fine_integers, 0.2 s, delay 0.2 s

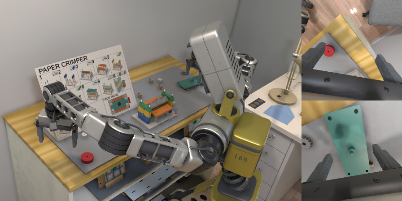R 343 -602 59, 0 0 -100, -89 45 0, 88. L 539 324 170, 0 0 -100, 94 34 0, 110. Base. Camera -97 1053 1016, 31 -77 -56, -89 -44 10
34336,-60234,5873,-16397,26755,55,8790,53857,32375,16959,-17988,-25721,30,11000,0,0,0

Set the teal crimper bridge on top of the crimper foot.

34381,-60192,3511,-16394,26739,2,8790,53830,32370,16989,-17988,-25721,30,11000,-11,0,2
